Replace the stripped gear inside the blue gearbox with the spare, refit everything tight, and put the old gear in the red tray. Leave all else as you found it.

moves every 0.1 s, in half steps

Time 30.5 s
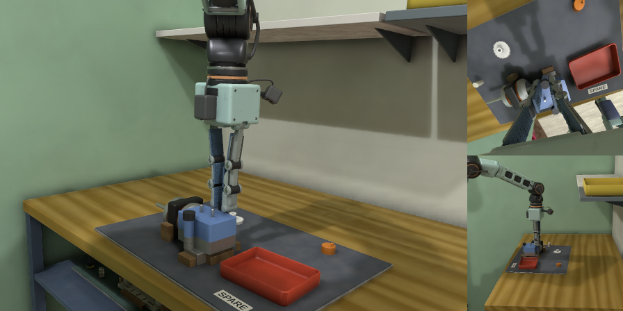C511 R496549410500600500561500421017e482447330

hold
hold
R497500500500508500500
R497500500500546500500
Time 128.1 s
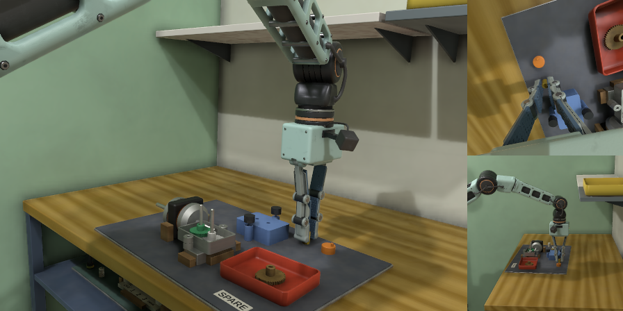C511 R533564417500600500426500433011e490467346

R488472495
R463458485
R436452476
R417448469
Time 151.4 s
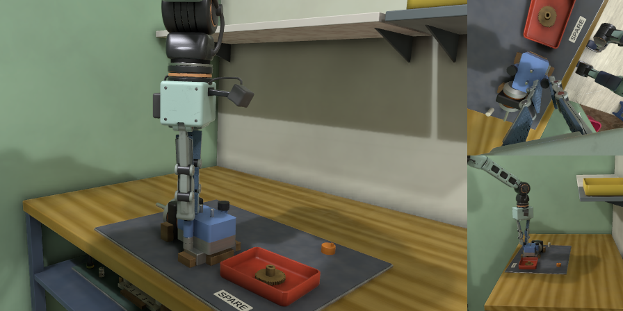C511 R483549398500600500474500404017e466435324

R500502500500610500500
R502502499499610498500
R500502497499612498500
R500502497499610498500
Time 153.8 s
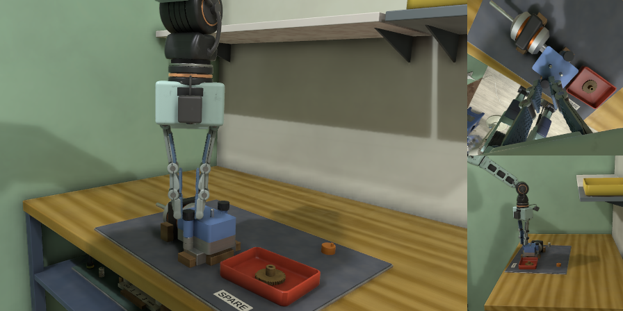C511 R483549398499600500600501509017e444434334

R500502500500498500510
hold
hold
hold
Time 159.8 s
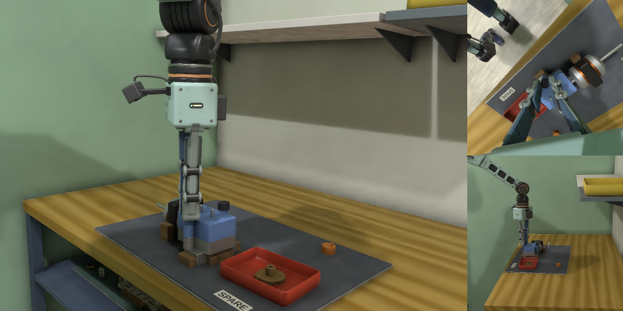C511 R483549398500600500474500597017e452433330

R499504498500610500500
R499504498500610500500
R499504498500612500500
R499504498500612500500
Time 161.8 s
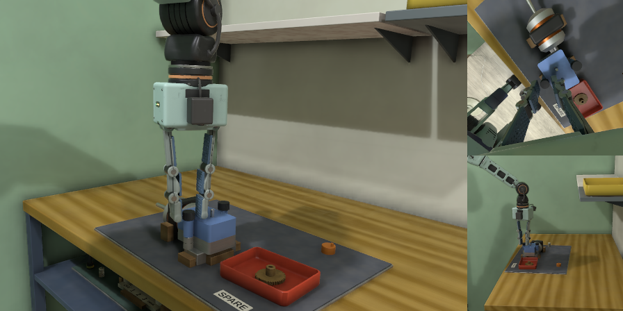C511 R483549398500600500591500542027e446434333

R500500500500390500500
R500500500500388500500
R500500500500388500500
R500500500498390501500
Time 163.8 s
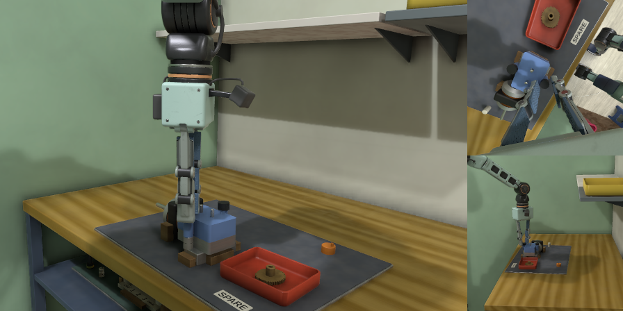C511 R483549398500600500490500401027e466435324

R498500501500390500500
R500500500500390500500
R500500500500398500500
R500500500500436500500
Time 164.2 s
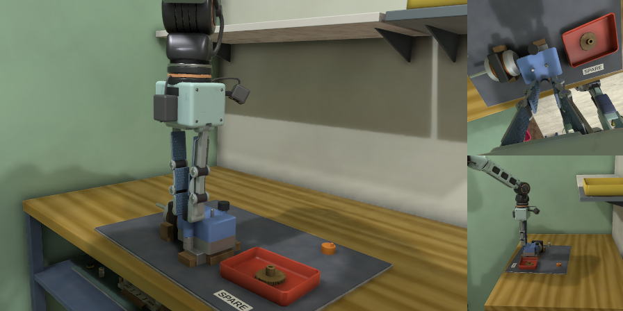C511 R483549398500600500564500423027e471437322

R500500500500476500500
R500500500
R500500500500500500485
hold
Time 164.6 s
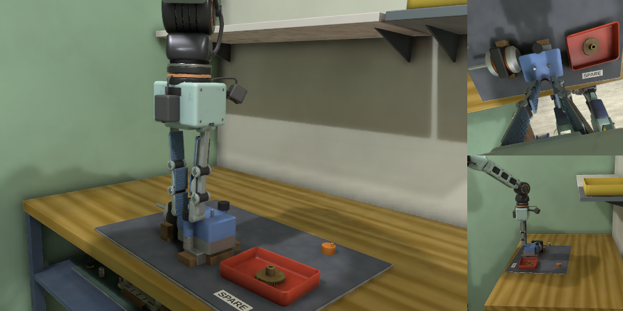C511 R483549398500600500572500431023e472437321

hold
hold
hold
R500500500500502500494
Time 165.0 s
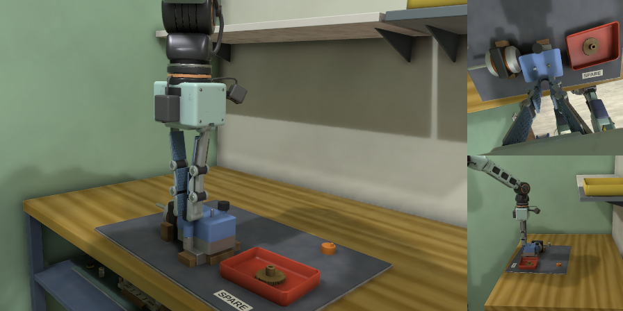C511 R483549398500600500572500431017e472437321

R500500500500508500500
R500500500500546500500
R500502500500588500500
R500502500500608500500
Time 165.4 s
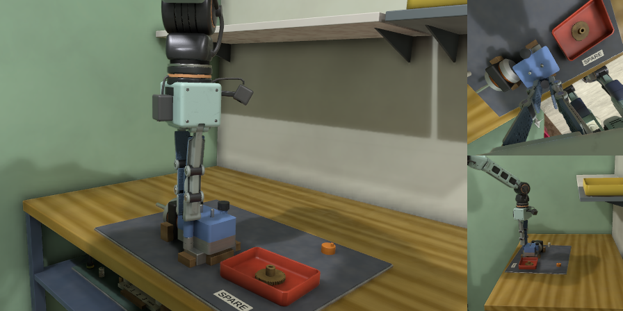C511 R483549398500600500536500407017e470437322

R500502500500610500500
R500502500500612500500
R502502499500610500500
R502502499500612500500
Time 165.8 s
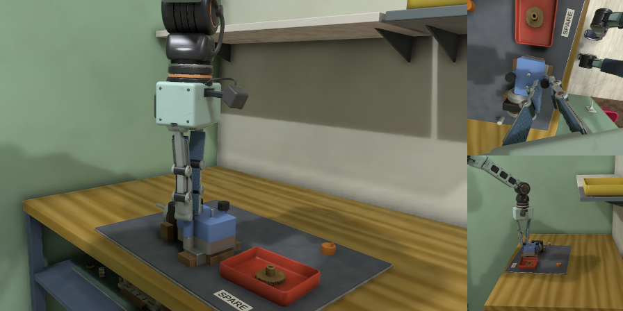C511 R483549398500600500464500407017e464435325

R502502499500610500500
R500502497499610498500
R500502497499612498500
R500502497499610498500
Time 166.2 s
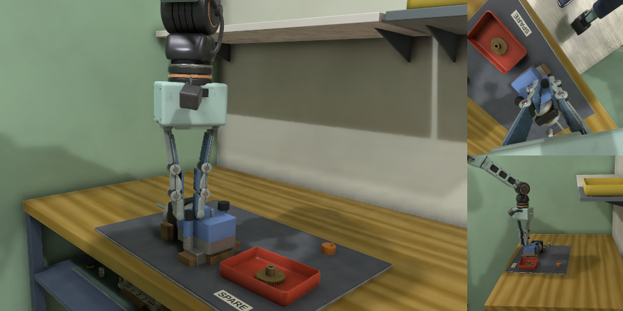C511 R483549398500600500403500474017e460434327

R500502497500610500500
R500502497500610500500
R500504497499612498500
R500504497499612498500
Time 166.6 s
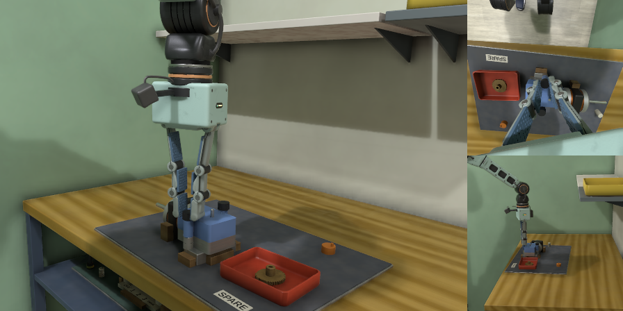C511 R483549398500600501416500554017e455433328

R500504497499612498500
R500504497499610498500
R499504498500610500500
R499504498500610500500
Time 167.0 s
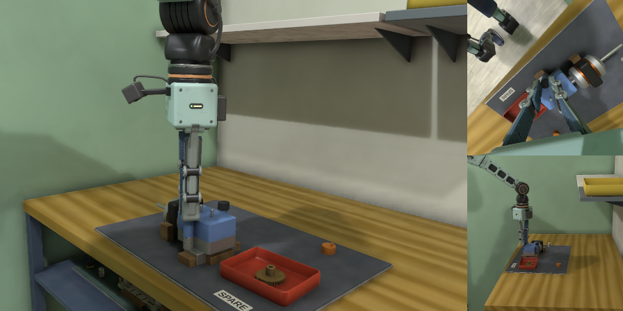C511 R483549398500600501474499597017e452433330

R499504498500610500500
R499504498500612500500
R500504500500612500500
R500504500500610500500
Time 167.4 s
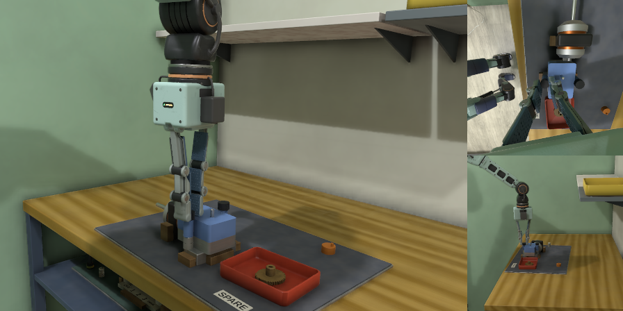C511 R483549398500600500563500578017e448433332

R500504500500610500500
R500504500500610500500
R500504500500604500500
R500504500499562498500
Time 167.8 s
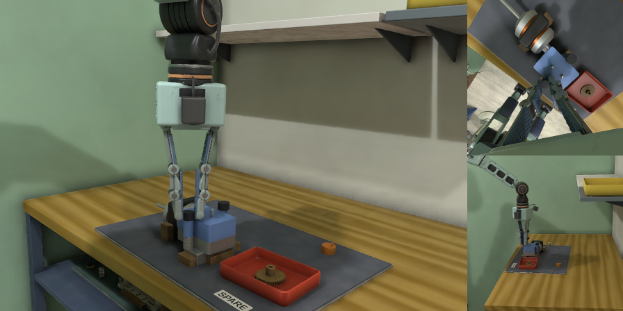C511 R483549398500600500599500513017e445434334

R500504500499522498500
hold
hold
R502504499500498500510
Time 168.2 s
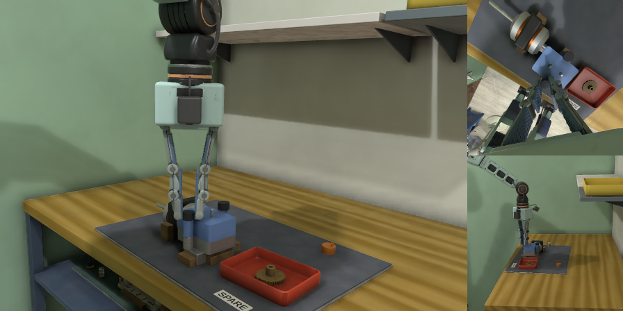C511 R483549398500600500600500508017e444434335

hold
R500502500
hold
R498500501500492500500
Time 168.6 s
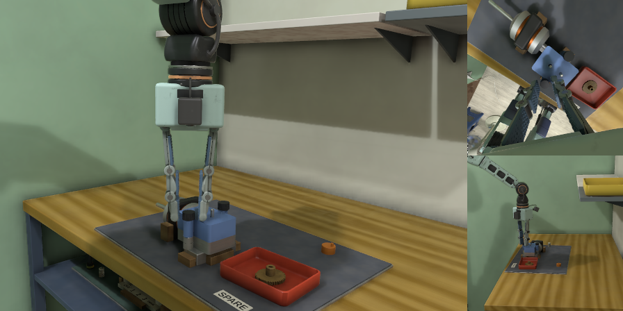C511 R483549398500600500600500510027e444434335

R501500502500454500500
R501500502500412500500
R500500500500394500500
R499500498500390500500
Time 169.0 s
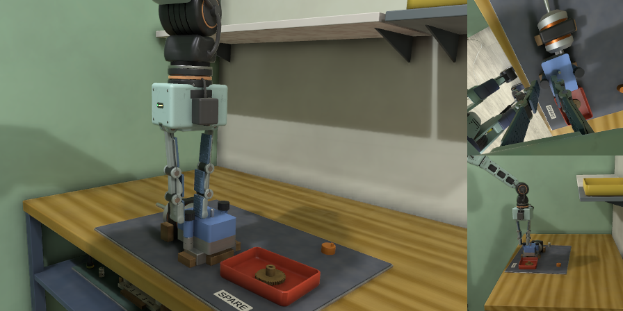C511 R483549398500600500574500568027e446434333

R500498500498388501500
R500498500498390501500
R500500500500388500500
R500500500501388502500
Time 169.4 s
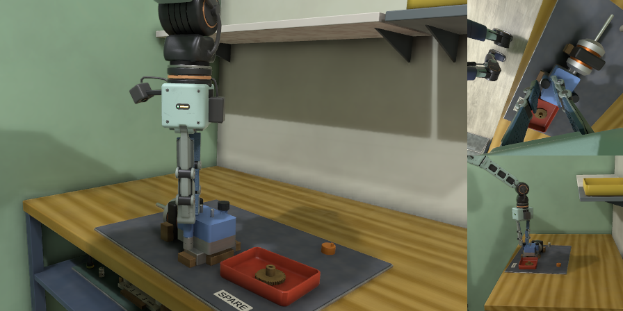C511 R483549398500600500499500600027e450433331

R500500500500390503500
R500500500498390501500
R498500501500390500500
R498500501500390500500
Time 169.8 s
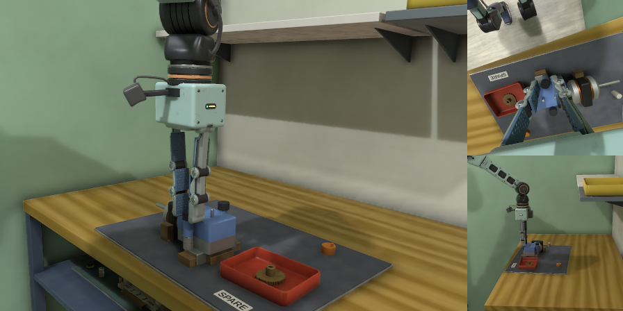C511 R483549398500600500433500574027e454433330

R500500500500388500500
R502500499500388500500
R500500500498390501500e525504489
R500500500498388501500
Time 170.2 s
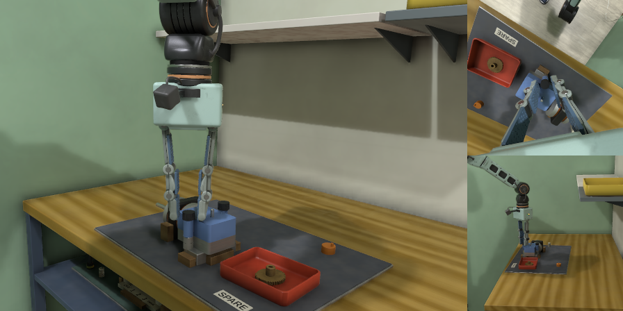C511 R483549398500600500401500489027e458434328

R500500500500388500500
R499500498501390502500
R500500500500388500500
R500500500500390500500
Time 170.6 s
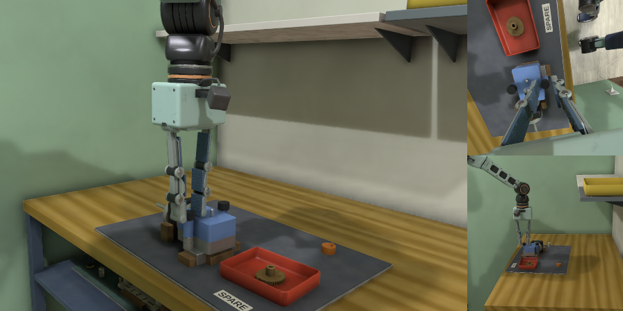C511 R483549398500600500441500419027e462435325

R498500501500388500500
R500500500498388501500
R500500500500390500500
R500500500500390500500
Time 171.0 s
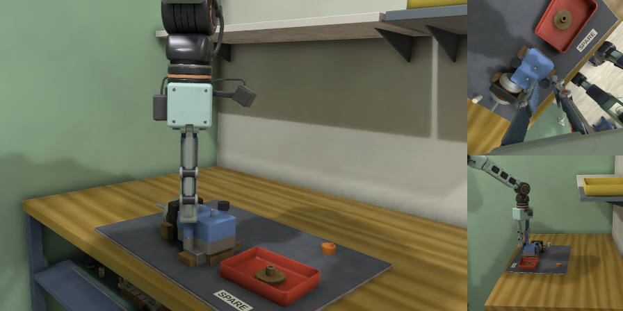C511 R483549398500600500510500401027e467436323

R500500500500390500500
R500500500500398500500
R500498500500436500500
R500500500500478500500
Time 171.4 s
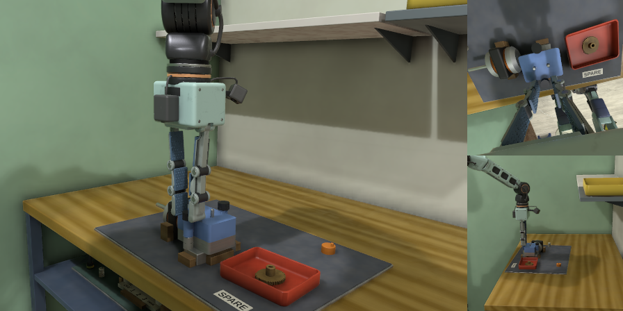C511 R483549398500600500571500429027e472437321

hold
R500500500500500500472
hold
R500500500
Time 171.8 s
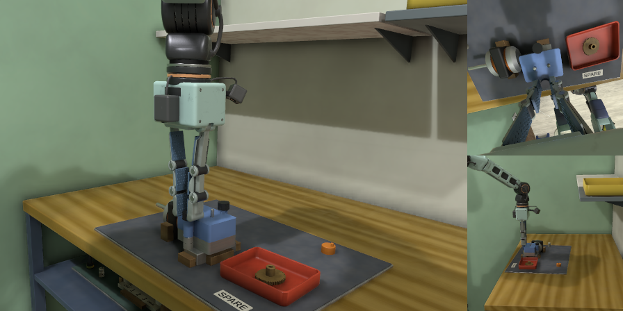C511 R483549398500600500572500431020e472437321

hold
hold
hold
R500500500500508500500
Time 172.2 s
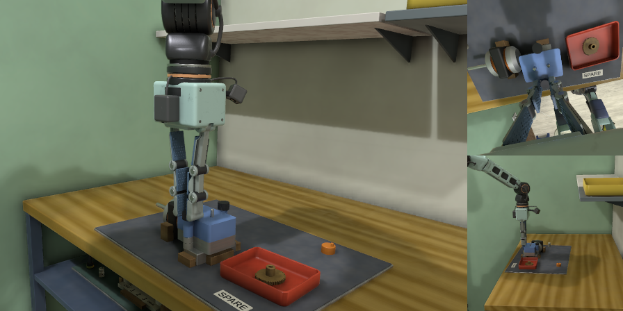C511 R483549398500600500572500431017e472437321

R500500500500544500500
R500500500500582500500
R500500500500602500500
R500500500500608500500
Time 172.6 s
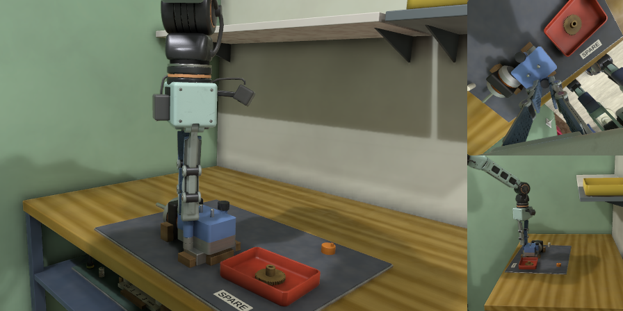C511 R483549398500600500518500402017e468436323

R502500499500612500500
R502500499500610500500
R502500499500610500500
R502502499500612500500
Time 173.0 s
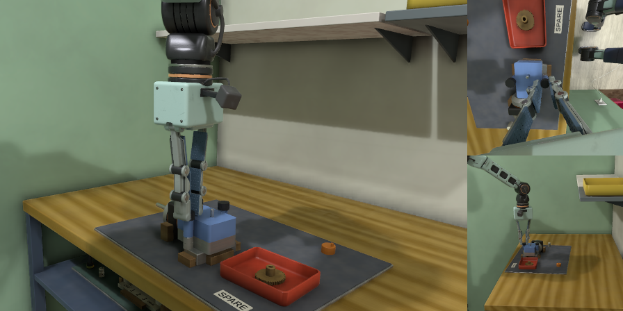C511 R483549398499600500440500420017e463435325

R502502499500614500500
R500502497499610498500
R500502497499610498500
R500502497499612498500
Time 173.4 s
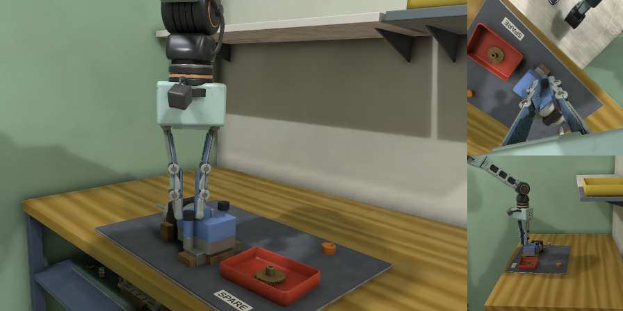C511 R483549398499600500402499481017e459434327

R500502497499612498500
R500502497499612498500
R500502497499610498500
R500502497499610498500
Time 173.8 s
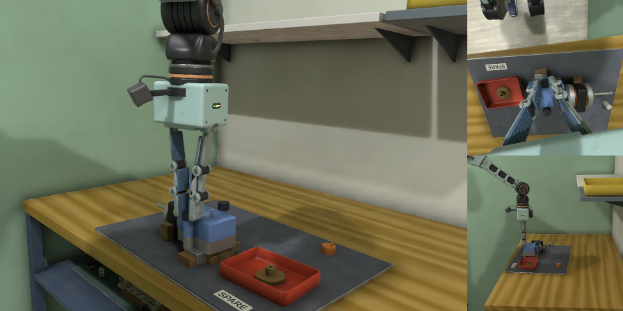C511 R483549398499600501420499560017e455434329

R499502498499614498500
R499502498499604498500
R499502498499564498500
hold
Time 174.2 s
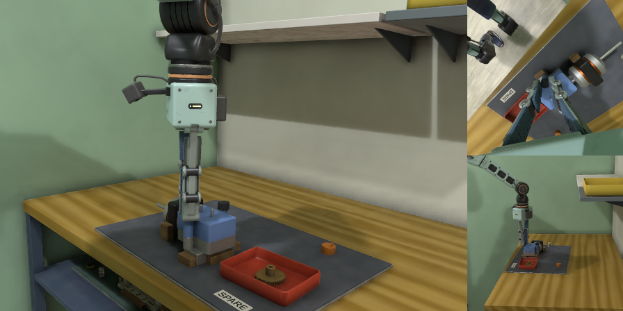C511 R483549398500600501478499598017e451433330

R499502498497506500500
hold
hold
R499502498498546501500
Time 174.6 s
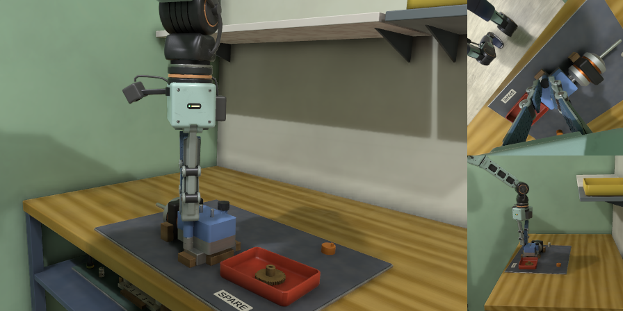C511 R483549398500600501479499598017e451433330

R499502498498592501500
R499502498500612500500
R500502500499612498500
R502502499499612498500
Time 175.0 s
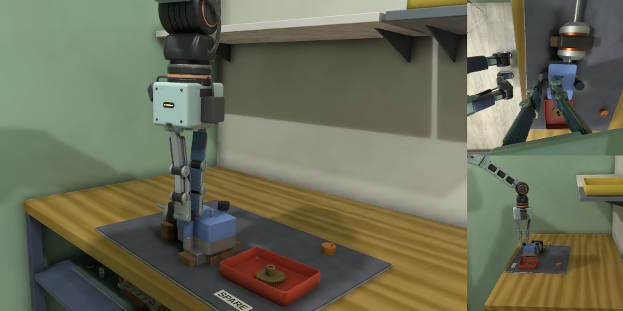C511 R483549398500600500551500586017e448433332

R502502499500612500500
R502502499500616500500
R500502500500614500500
R500500503500602500500
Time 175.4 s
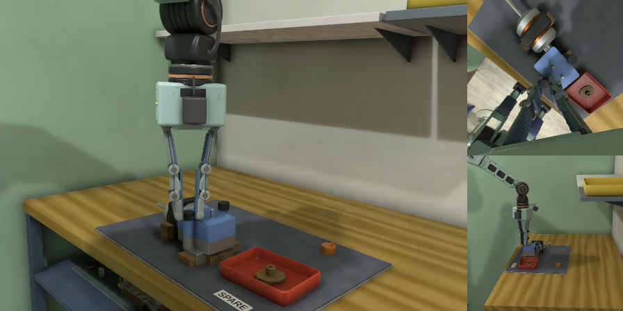C511 R483549398500600500599500512017e445434334

R501500502500588500500
R501500502500568497500
R503500500500548497500
R503500500500526500500
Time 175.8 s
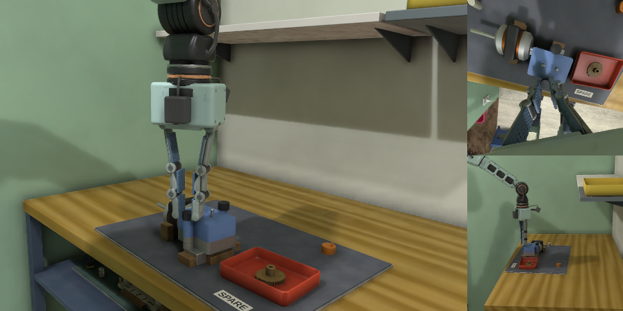C511 R483549398500600500595500469017e442434335

hold
hold
R503500500500502500510
hold
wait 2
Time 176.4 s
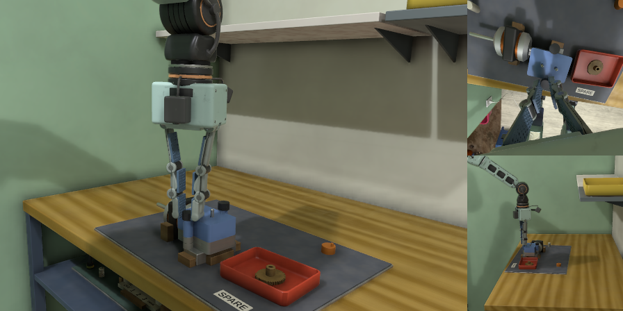C511 R483549398499600500594501467017e442434336

hold
hold
hold
hold
R499498498500458500500
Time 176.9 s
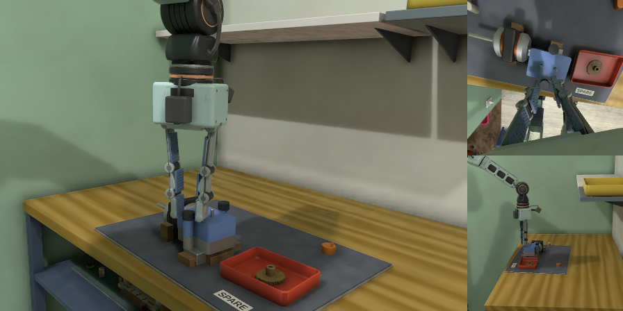C511 R484549398500600500594500467027e442434336

R499496498500416500500
R500496500500398500500
R500496500500392500500
R498496501500390500500
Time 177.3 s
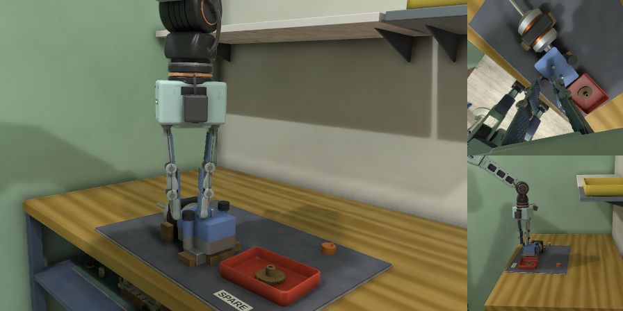C511 R483548398500600500594500535027e445434333

R500496500500388500500
R501496502498388501500
R500496500498390501500
R500496500500388503500
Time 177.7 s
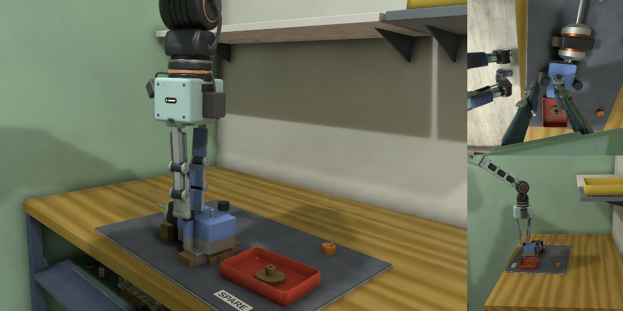C511 R483547398500600500537500593027e448433331

R500496500501388502500
R500496500500390500500
R500494500500396500500
R503486503500420500500
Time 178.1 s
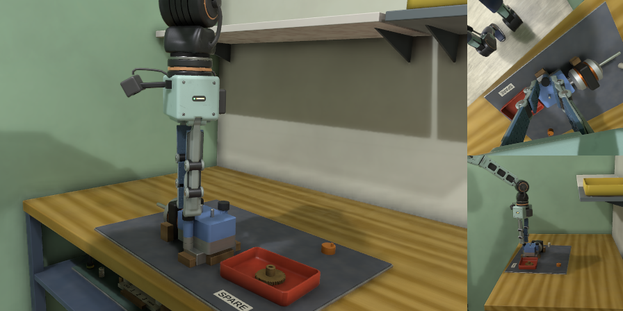C511 R483546398500600500457500590027e451433329

R508480506500448500500
R523482520498460501500
R539490535498460501500
R547502544500460500500
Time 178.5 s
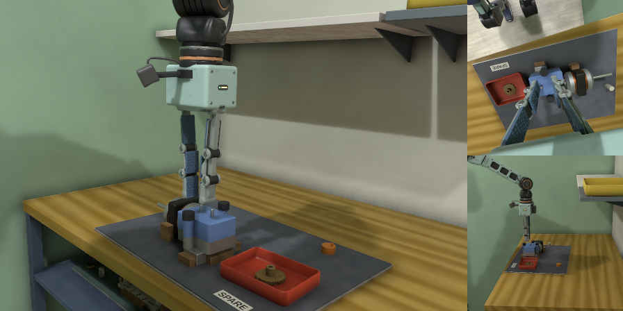C511 R488543402500600500428500569027e455435331

R545508543500462500500
R538510534500462500500
R524512521500458500500e531518510
R511508509502432499500
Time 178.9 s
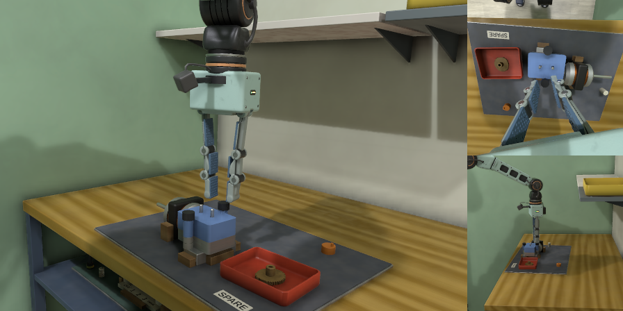C511 R496545410500600499410500544027e463440337

R504504502502406499500
R500504500501392502500
R500504500501388502500
R500504500500390500500
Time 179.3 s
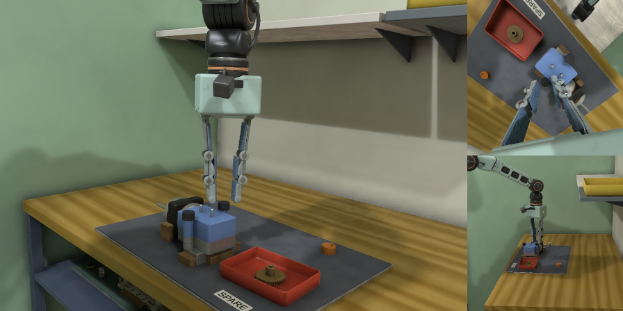C511 R497546410500600500405500470027e468441335

R498504501500390500500
R498506501500388500500
R502504499500392500500
R500504500500392500500
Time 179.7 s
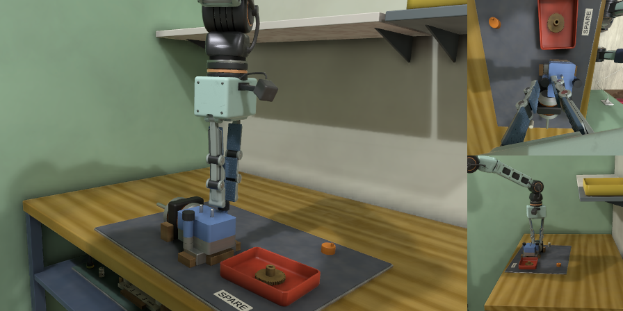C511 R496547410500600500458500409027e473443332

R500506500500390500500
R500506500500388500500
R500504500500394500500
R500504500498406501500
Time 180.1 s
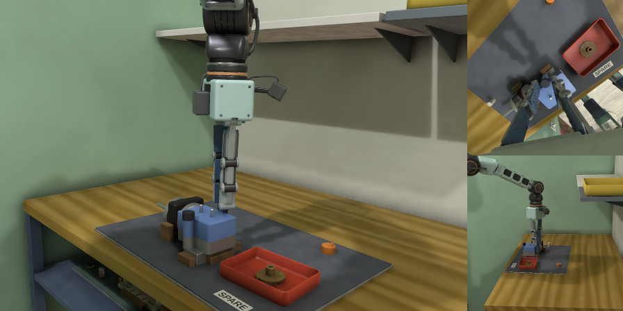C511 R496547410500600500528500404027e479445330

R500504500498426501500
R500502500500458500500
hold
hold
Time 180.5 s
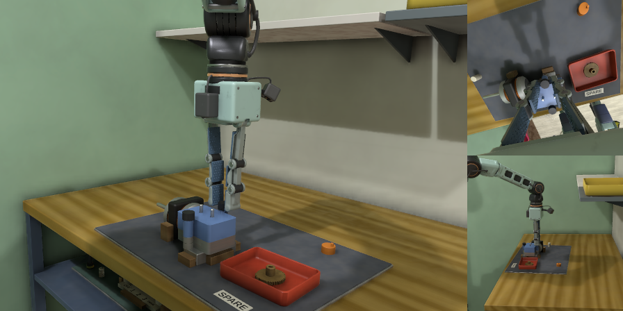C511 R496548410500600500567500426027e481447330

R500500500500500500500
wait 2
R500502500
R500502500500500500485
R500502500
hold
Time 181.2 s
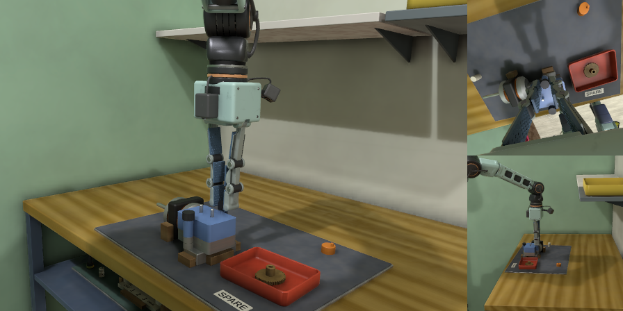C511 R496548410500600500568500426018e481447330

hold
hold
R500500500500500500494
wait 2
R500502500500546500500
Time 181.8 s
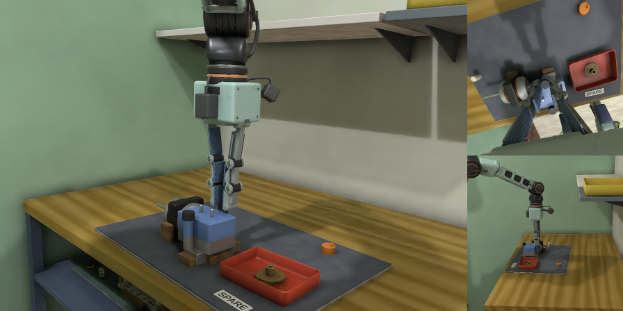C511 R496548410500600500568500426017e481447330

R500504500500592500500
R500504500500610500500
R500504500500612500500
R500504500500612500500
